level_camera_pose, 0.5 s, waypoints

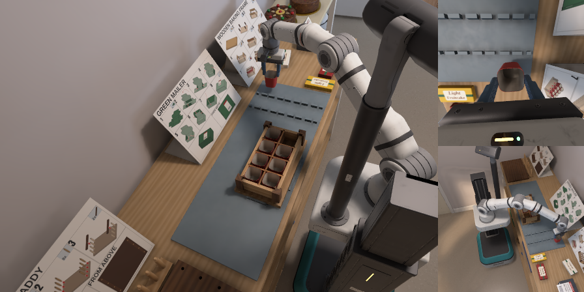R 105 913 1099, -1 100 1, -93 -1 37, 55. Base. Camera 1033, -12 79 61, 99 15 0
R526728525499600501407499537055 B500500500

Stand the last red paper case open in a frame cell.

R530718480499600501409498541052
